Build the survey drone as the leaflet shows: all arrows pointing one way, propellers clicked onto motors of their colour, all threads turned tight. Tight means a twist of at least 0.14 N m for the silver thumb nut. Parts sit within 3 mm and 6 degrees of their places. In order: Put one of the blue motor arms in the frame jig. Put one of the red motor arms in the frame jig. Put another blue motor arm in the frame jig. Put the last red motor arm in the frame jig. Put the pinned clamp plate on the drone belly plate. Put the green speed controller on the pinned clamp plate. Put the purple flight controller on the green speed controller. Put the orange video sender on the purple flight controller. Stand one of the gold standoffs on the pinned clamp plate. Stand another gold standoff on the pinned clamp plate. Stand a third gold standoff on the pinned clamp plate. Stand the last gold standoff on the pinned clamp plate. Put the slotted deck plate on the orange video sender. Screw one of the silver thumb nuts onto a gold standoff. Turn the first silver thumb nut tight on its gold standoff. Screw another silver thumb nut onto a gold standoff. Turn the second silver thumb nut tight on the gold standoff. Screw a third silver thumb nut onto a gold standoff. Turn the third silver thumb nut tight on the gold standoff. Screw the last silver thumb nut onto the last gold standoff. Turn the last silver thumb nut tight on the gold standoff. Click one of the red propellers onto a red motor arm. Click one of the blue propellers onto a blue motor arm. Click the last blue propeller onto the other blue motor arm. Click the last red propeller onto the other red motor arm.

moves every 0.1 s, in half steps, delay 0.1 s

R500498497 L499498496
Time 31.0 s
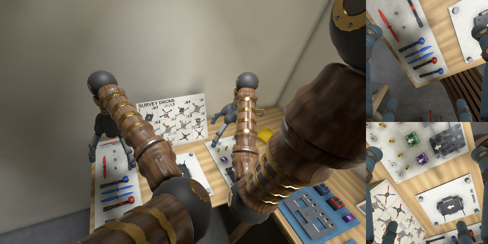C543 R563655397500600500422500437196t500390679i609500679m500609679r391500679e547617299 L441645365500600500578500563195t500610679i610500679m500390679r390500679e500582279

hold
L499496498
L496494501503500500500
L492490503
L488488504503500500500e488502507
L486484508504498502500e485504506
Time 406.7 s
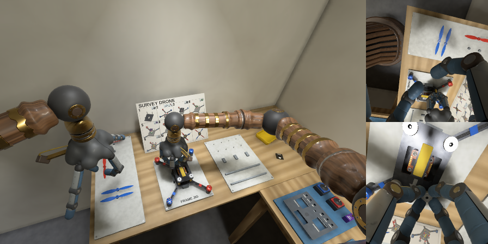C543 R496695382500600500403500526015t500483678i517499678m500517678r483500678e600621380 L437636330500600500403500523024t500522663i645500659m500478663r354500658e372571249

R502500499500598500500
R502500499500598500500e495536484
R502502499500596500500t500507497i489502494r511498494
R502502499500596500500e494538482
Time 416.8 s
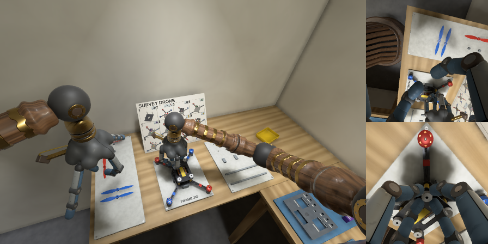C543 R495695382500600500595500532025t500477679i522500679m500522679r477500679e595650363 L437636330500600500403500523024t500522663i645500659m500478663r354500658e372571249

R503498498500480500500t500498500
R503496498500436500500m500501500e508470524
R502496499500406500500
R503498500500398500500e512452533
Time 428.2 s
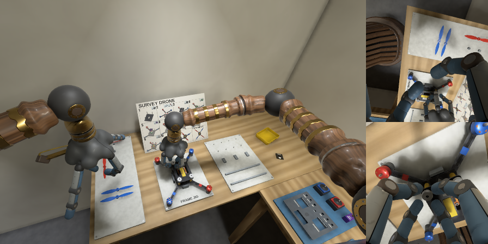C543 R496694382500600499577499437030t500475679i525500679m500525679r476500679e596597387 L437636330500600500403500523024t500522663i645500659m500478663r354500658e372571249

R502498499501426502500
R503500498501462502500
hold
hold
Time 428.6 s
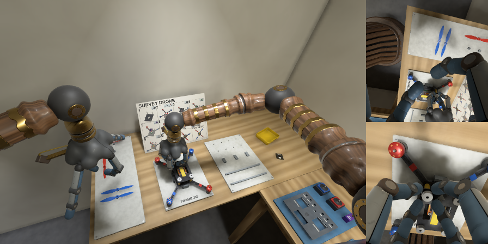C543 R495695382500600500597500475030t500475679i525500679m500525679r476500679e596595387 L437636330500600500403500523024t500522663i645500659m500478663r354500658e372571249

hold
hold
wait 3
R504500499500496500500t500504500i496500500m500495500r505500500
R504500499500494500500
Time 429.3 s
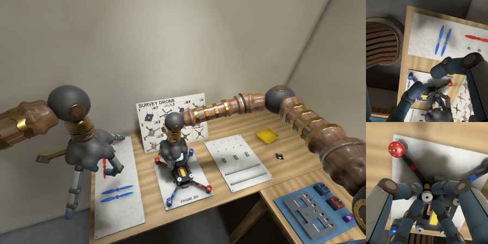C543 R496695382500600500597500476029t500476679i524500679m500524679r476500679e596595387 L437636330500600500403500523024t500522663i645500659m500478663r354500658e372571249

Rt500505500i495500500m500495500r506500500
R503498498500502500500t500505500i495500500m500494500r506500500
Rt500504500i495500500m500495500r506500500
R502498499500502500500t500499500i495500500m500494500r501500499
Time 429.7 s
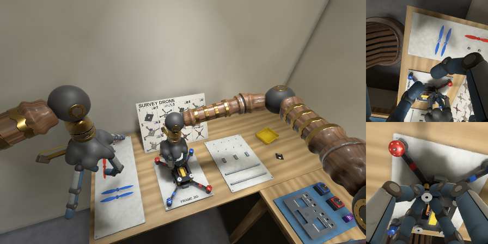C543 R496695382500600500597500476018t500481679i519500679m500519680r481500680e596595387 L437636330500600500403500523024t500522663i645500659m500478663r354500658e372571249

R503500500500502500500t500502499i497500498m500497498r505500497
R503500500500510500500t500506497i493500495m500492495r509500494e493498500
R502500499500544500500t500509495i489500493m500489492r514500492e497504500
R502500499500578500500t500506497i492500496m500492496r511500495
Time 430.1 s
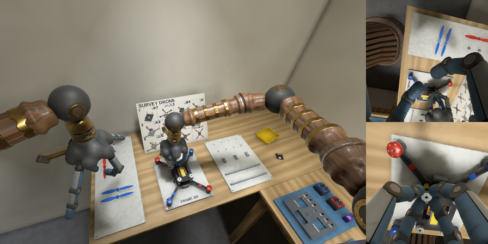C543 R496695382501600500592499461016t500482679i518499678m501517679r482501679e596595387 L437636330500600500403500523024t500522663i645500659m500478663r354500658e372571249

R502498499500592500500t500506497i491501496m499491495r511498495
R503498498501596502500t500506497i490502495m498490495r512497495e505520496
R504498499501596502500t500507496i488502494m497489494r512497494
R504498499500596500500i489503494
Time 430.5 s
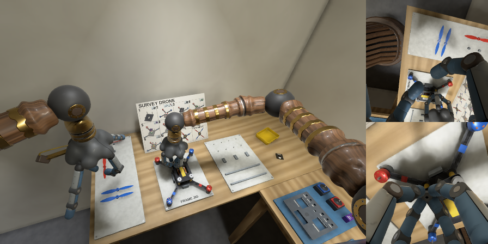C543 R496695382500600500544500410016t500482678i518499678m501517678r483501679e598600386 L437636330500600500403500523024t500522663i645500659m500478663r354500658e372571249

R503500500500596500500r513497493e499522496
R502500499500596500500
R503498498500596500500
R503498498500596500500e498524494
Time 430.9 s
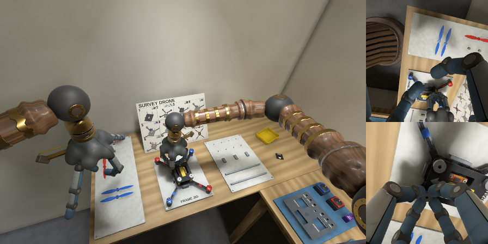C543 R496695382500600500472500404015t500482678i517499678m501517678r483501679e599606385 L437636330500600500403500523024t500522663i645500659m500478663r354500658e372571249

R503500498500596500500
R503498498500596500500
R503498498500596500500e500526493
R502500499500596500500
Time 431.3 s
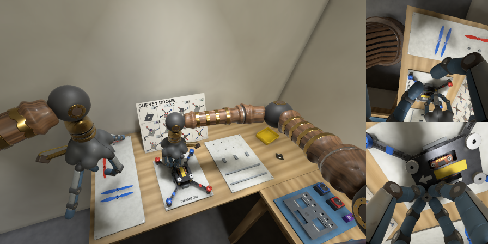C543 R496695382499600500414500448015t500482678i518499678m501517678r483501679e600612383 L437636330500600500403500523024t500522663i645500659m500478663r354500658e372571249

R502498499500596500500i489503494m497489494r513496493
R503498498500596500500e499534488
R503500498500596500500
R503498498500596500500e496532488
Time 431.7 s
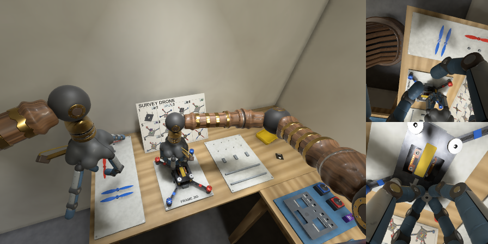C543 R496695382500600500402500520015t500482678i517500678m500517678r483500679e600619381 L437636330500600500403500523024t500522663i645500659m500478663r354500658e372571249

R503498498500596500500
R503500498500596500500r514493493
R503500498500598500500m497491495r514489492e495536484
R503500498500598500500i490504494
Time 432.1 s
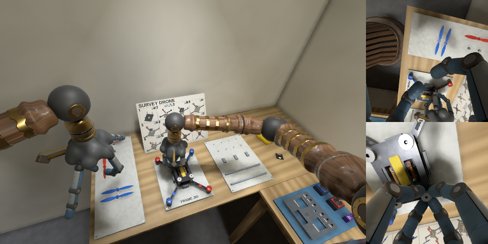C543 R496695382500600501441499581015t500481678i517500678m500516678r483509679e600627377 L437636330500600500403500523024t500522663i645500659m500478663r354500658e372571249

R504498495498598501500e493538480
R504498495498600501500i491501495m499491495r511496494
R504500495500600500500e490542477
R502500496500600500500i491498496m501491495r512498494
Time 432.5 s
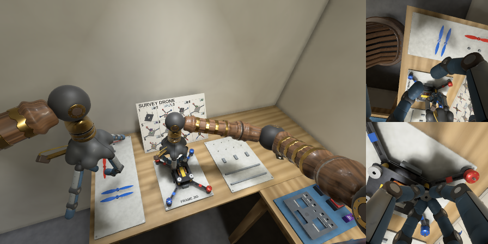C543 R496695382500600500513500599015t500481678i517501678m499516678r485506678e599636373 L437636330500600500403500523024t500522663i645500659m500478663r354500658e372571249

R502498496500600500500e485542474
R502498496500602500500
R502500496500602500500e483542470
R502500496502602499500i491500496m498492496r509497495
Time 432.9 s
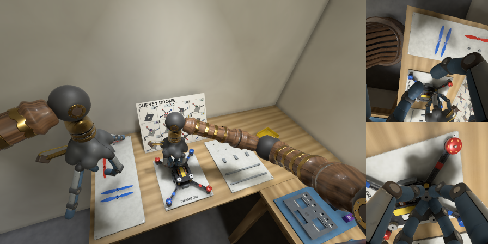C543 R496695382500600499579500561015t500481678i517500678m500516678r485507678e597646366 L437636330500600500403500523024t500522663i645500659m500478663r354500658e372571249

R500498497502572499500t500503498i496500498m499496498r504499498e484526479
R500496497501530502500t500499500i500501500m500501500r499500500
Ri501500500m500501500
Rt500498500i502500500m500501500r498499500
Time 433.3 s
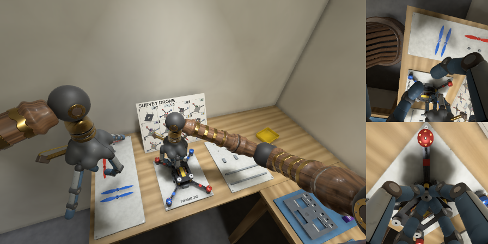C543 R496695382500600500595500532018t500480679i518500679m500518678r484508678e596650363 L437636330500600500403500523024t500522663i645500659m500478663r354500658e372571249

Rt500498500i502500500m500502500r498499500
Rt500496500i504500500m500504500r496499500
Ri505500500m500506500r492495500
R502496499500484500500r493494500
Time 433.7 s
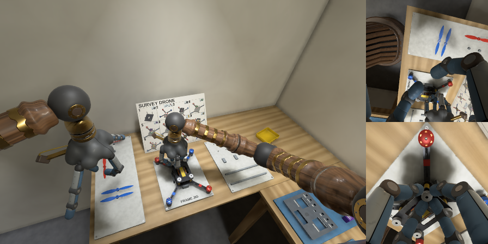C543 R496695382500600500595500532025t500476679i522500678m500521678r480507678e595650363 L437636330500600500403500523024t500522663i645500659m500478663r354500658e372571249

R503496498500442500500e505470524
R504496499500408500500r498497500
R503496500500398500500r499498500e511454534
R502498499500398500500
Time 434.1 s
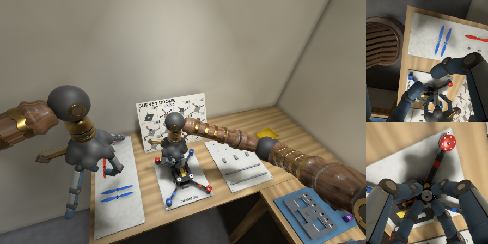C543 R496694382500600500561500580029t500476679i524500679m500524678r475501678e598642369 L437636330500600500403500523024t500522663i645500659m500478663r354500658e372571249

R504498499500400500500e507454530
R504498499498400501500
R503498500498400501500e504456525
R502498499500400500500
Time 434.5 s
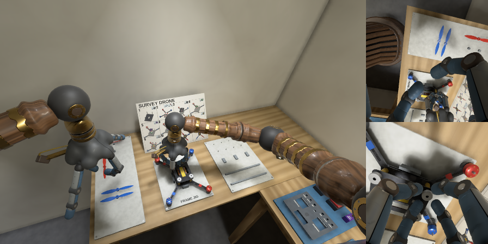C543 R496695382500600500487500599029t500476679i524500679m500524678r475500678e600633375 L437636330500600500403500523024t500522663i645500659m500478663r354500658e372571249

R502498499500402500500e498458521
R503498498500404500500
R503496500500404500500
R502498499497404500500e498462517
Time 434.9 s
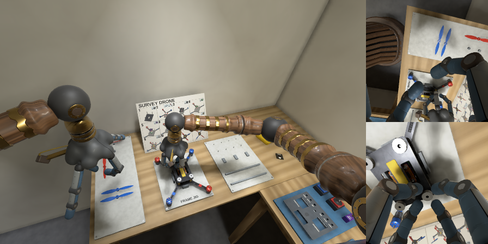C543 R496694382500600501423500564029t500476679i524500679m500524678r475500678e600624379 L437636330500600500403500523024t500522663i645500659m500478663r354500658e372571249

R502498499497404500500
R502498499500404500500e495464514
R503498498501404502500
R504498499500404500500e496468511
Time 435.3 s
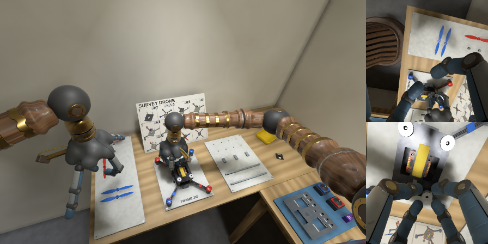C543 R496694382500600500400500495029t500476679i524500679m500524678r475500678e600616382 L437636330500600500403500523024t500522663i645500659m500478663r354500658e372571249

R504498499500406500500
R502498499500406500500e493468510
R502498499500404500500
R502498499500404500500
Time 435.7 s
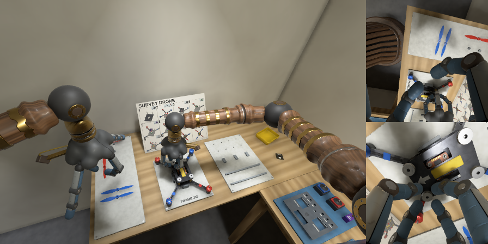C543 R496694382500600500429500429029t500476679i524500679m500524678r475500678e599609384 L437636330500600500403500523024t500522663i645500659m500478663r354500658e372571249

R503498498500404500500e493470508
R503498498498404501500
R503498500500404500500
R502498499500404500500e491480504
